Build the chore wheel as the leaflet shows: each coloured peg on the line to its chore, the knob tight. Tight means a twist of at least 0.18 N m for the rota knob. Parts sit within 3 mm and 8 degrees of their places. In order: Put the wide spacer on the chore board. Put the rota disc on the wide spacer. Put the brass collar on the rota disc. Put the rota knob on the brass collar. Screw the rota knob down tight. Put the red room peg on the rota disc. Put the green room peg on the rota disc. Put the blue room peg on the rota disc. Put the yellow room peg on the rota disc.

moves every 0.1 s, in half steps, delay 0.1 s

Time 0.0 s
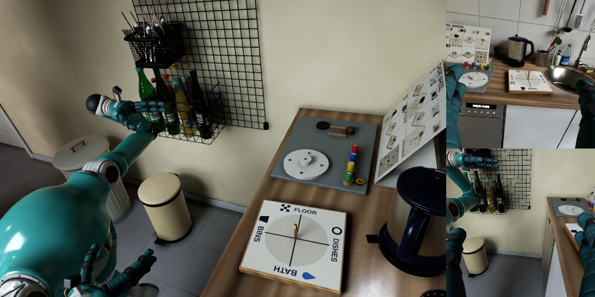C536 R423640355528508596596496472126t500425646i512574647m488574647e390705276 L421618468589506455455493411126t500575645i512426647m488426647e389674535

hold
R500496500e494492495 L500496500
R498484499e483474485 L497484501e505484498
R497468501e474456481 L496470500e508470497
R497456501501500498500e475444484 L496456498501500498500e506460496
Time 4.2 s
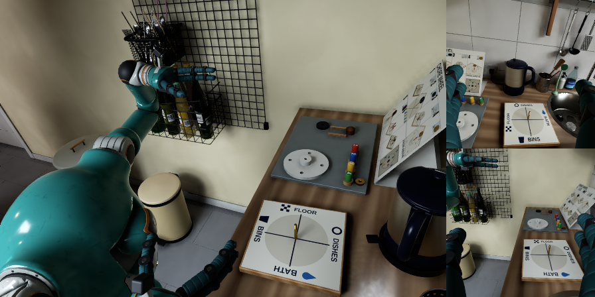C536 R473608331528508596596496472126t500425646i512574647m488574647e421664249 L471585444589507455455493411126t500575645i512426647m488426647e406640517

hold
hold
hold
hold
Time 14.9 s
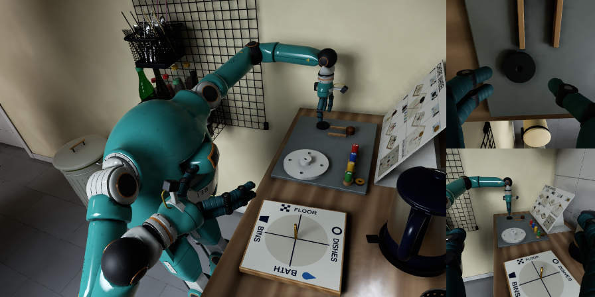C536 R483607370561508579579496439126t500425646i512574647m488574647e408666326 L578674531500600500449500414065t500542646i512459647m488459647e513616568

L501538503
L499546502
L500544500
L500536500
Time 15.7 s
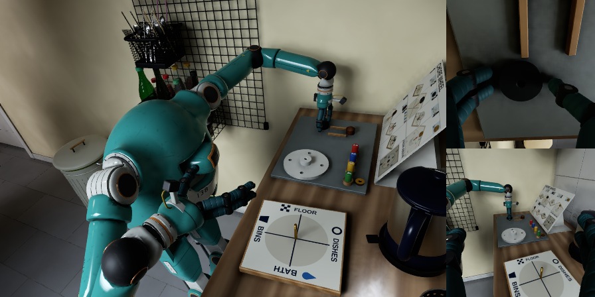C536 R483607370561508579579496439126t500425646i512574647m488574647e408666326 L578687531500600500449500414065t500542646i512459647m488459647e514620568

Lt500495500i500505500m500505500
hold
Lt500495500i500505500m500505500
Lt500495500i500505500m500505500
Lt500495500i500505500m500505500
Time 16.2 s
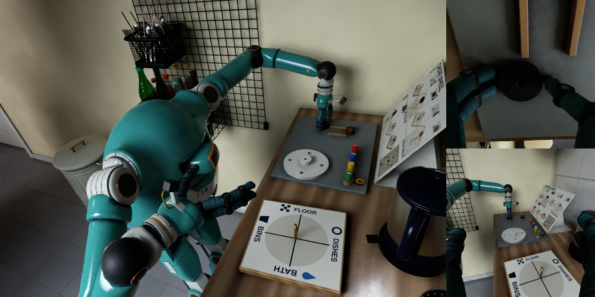C536 R483607370561508579579496439126t500425646i512574647m488574647e408666326 L578687531500600500449500414057t500537646i512463647m488464647e514620568

Lt500495500i500505500m500505500
Lt500495500i500505500m500505500
Lt500498500i500505500m500505500
Lt500500499i500505500m500500499
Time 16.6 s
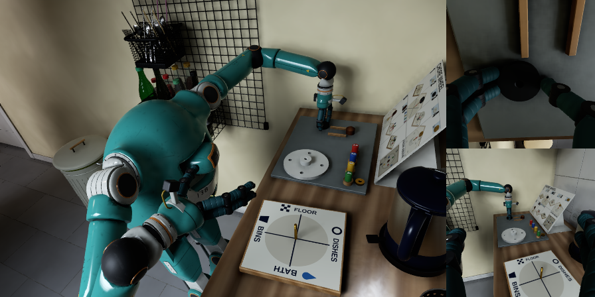C536 R483607370561508579579496439126t500425646i512574647m488574647e408666326 L578687531500600500449500414047t500532646i512468647m488468647e514620568

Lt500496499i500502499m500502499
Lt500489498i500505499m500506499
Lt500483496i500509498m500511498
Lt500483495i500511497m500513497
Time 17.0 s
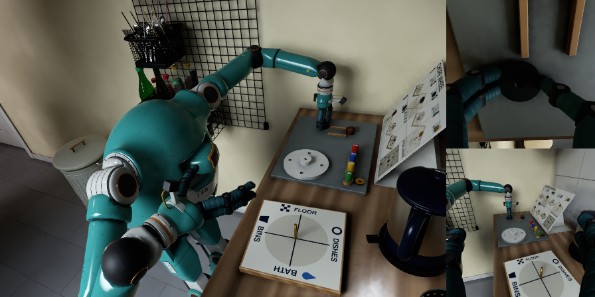C536 R483607370561508579579496439126t500425646i512574647m488574647e408666326 L578687531500600500449500414045t500531645i512470647m488469646e514620568

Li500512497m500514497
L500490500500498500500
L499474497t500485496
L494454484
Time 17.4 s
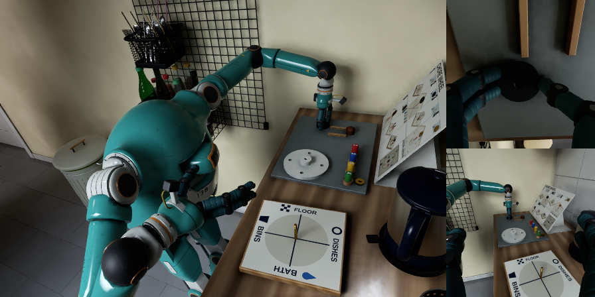C536 R483607370561508579579496439126t500425646i512574647m488574647e408666326 L578686531500600500450500414043t500530645i512470646m488469646e514619568

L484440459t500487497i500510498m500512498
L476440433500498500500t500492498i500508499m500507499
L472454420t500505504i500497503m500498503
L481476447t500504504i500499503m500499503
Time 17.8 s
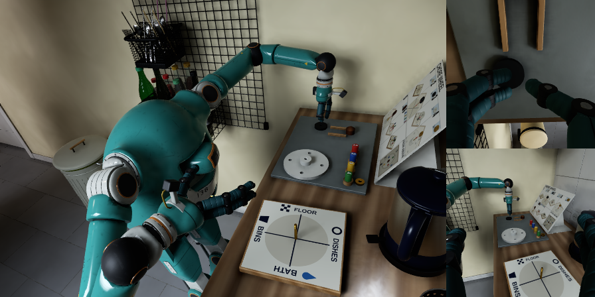C536 R483607371561508579579496439126t500425646i512574647m488574647e408666326 L575674523500600500451500413013t500513641i512483644m488483644e515617567

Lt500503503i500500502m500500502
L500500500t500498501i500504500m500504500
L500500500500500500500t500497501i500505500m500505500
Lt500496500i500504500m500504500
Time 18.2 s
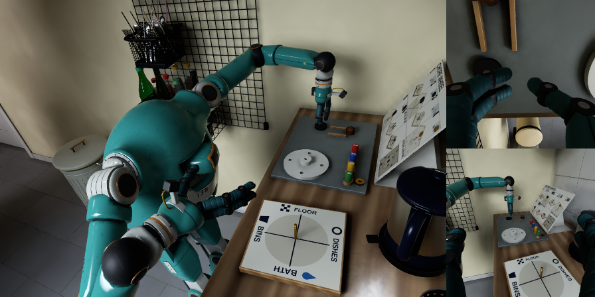C536 R483607370561508579579496439126t500425646i512574647m488574647e408666326 L572671516500600500451500413016t500516645i512483646m488483646e517618566

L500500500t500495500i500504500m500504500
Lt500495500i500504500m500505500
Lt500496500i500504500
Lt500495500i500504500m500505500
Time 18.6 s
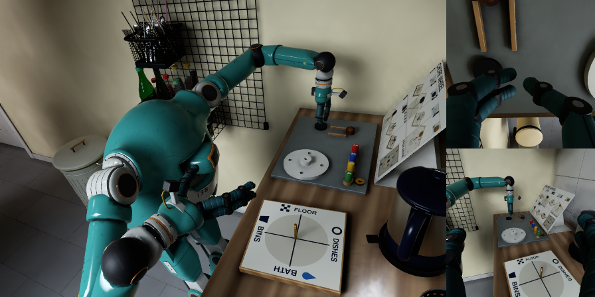C536 R483607370561508579579496439126t500425646i512574647m488574647e408666326 L572671516500600500451500413006t500511645i512488646m488488646e517618566

L501500503t500505500i500498500m500496500
L503502512t500515500i500488500m500487500
L507502528t500523500i500480500m500479500
L511506547500502500500t500526500i500474500m500474500
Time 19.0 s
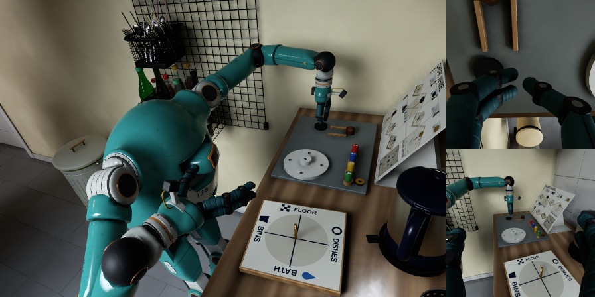C536 R483607370561508579579496439126t500425646i512574647m488574647e408666326 L573671517500600500451500413011t500514645i512487646m488487646e516617566

L514510560t500520500i500479500m500479500
L511512552
L508514535500502500500
L505512518
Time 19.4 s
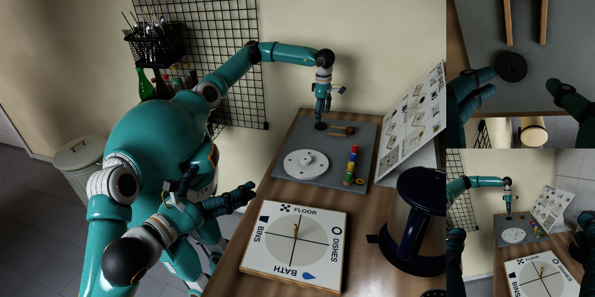C536 R483607371561508579579496439126t500425646i512574647m488574647e408666326 L575673528500600500450500413062t500540646i512461647m488461647e513615569

L500504504500500500500
L500500500
hold
L500502500
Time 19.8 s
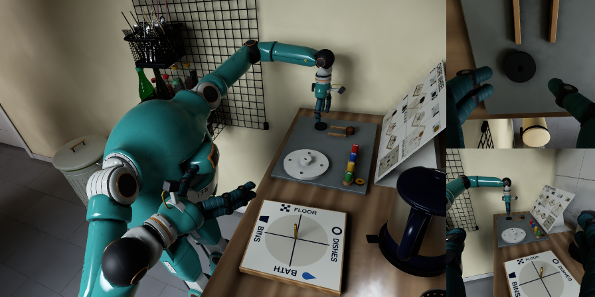C536 R483607370561508579579496439126t500425646i512574647m488574647e408666326 L576674530500600500450500414065t500542646i512459646m488459647e512614569

L500518500
L502536501
L501544498
L500544500
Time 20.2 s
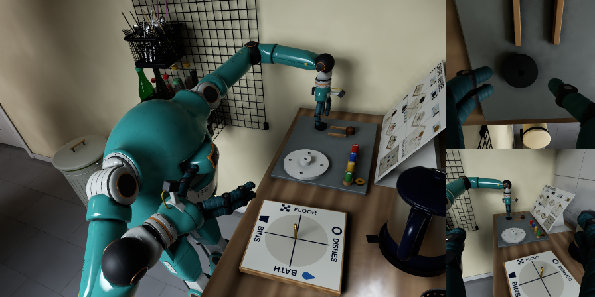C536 R483607370561508579579496439126t500425646i512574647m488574647e408666326 L576680530500600500449500414065t500542646i512459646m488459647e512616569

L499538502
L500526500
L500514500
hold
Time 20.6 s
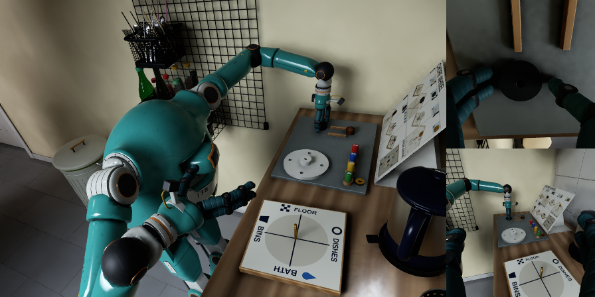C536 R483607370561508579579496439126t500425646i512574647m488574647e408666326 L576687530500600500449500414065t500542646i512459646m488459647e513619569

hold
hold
Lt500495500i500505500m500505500
hold
Lt500495500i500505500m500505500
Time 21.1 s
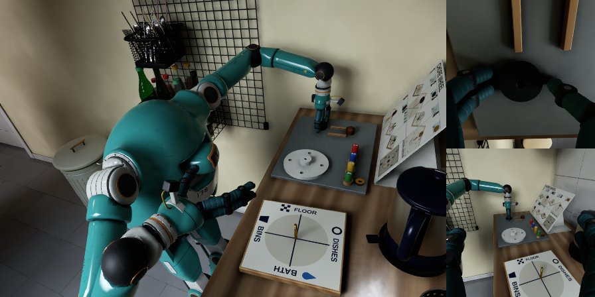C536 R483607370561508579579496439126t500425646i512574647m488574647e408666326 L576687531500600501450501414062t500539646i512461646m488461646e513619569

Lt500495500i500505500m500505500
Lt500495500i500505500m500505500
Lt500495500i500505500m500505500
Lt500495500i500505500m500505500
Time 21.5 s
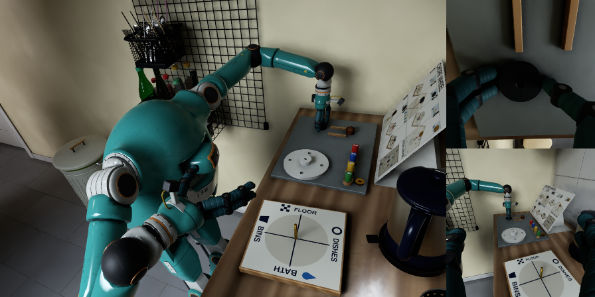C536 R483607370561508579579496439126t500425646i512574647m488574647e408666326 L576687531501600501450501414052t500534646i512465646m488465646e513619569

Lt500495500i500505500m500505500
Lt500495500i500505500m500505500
Lt500500499i500505500m500499500
Lt500494499i500503500m500503500
Lt500488497i500507499m500508499
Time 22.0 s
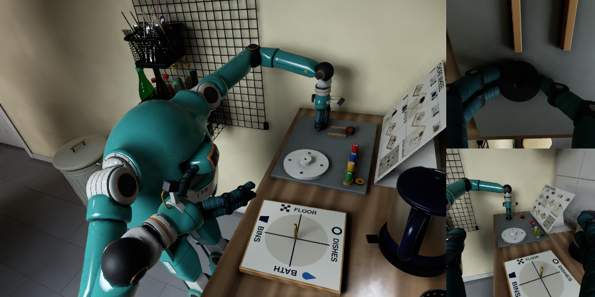C536 R483607370561508579579496439126t500425646i512574647m488574647e408666326 L576687531500600500449500414046t500531646i512469647m488467647e513619569

Lt500482495i500511497m500512497
Lt500484495m500513497
Li500512497m500514497
hold
L499494497
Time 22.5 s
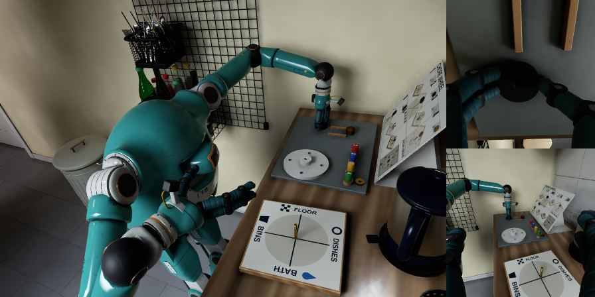C536 R483607370561508579579496439126t500425646i512574647m488574647e408666326 L576687531500600501449501414043t500529645i512469646m488468646e513619569

L499476497
L496456485
L486440460500498500500
L476440438
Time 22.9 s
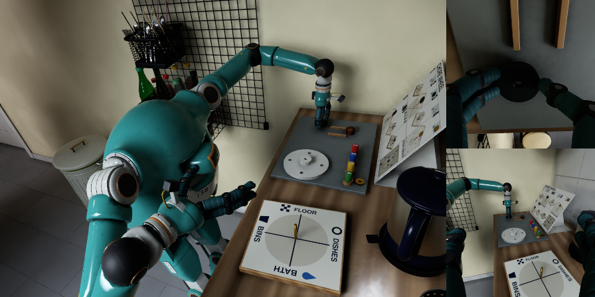C536 R483607371561508579579496439126t500425646i512574647m488574647e408666326 L576682529500600500449500414043t500529645i512469646m488468646e513617569

L472450420499498502500
L468464409499498502500
L468474405500496500500
L466478404
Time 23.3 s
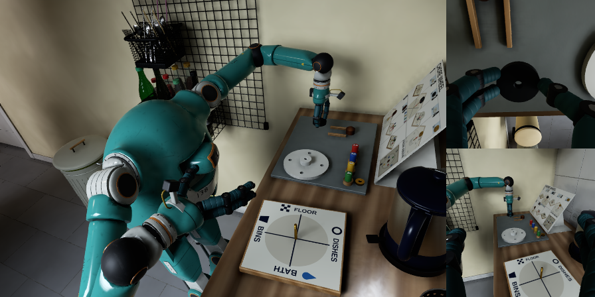C536 R483607370561508579579496439126t500425646i512574647m488574647e408666326 L569671513500600500451500413043t500529645i512469646m488468646e517618565

L464480403499498502500
L464480403499496502500
L466482404e546514440
L466482404500496500500e543496436
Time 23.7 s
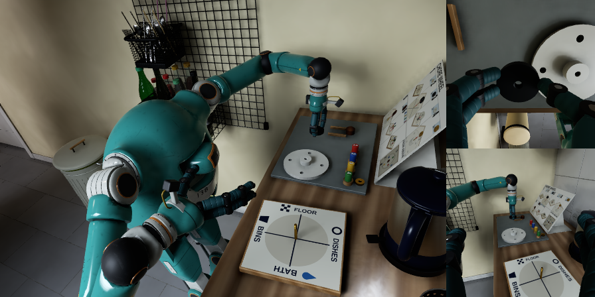C536 R483607370561508579579496439126t500425646i512574647m488574647e408666326 L562666491500600500454500411043t500529645i512469646m488468646e527624555

L464482403500496500500e542486431
L464486403499496502500e539484428
L464488403499496502500e534482423
L464490403500496500500e531480417
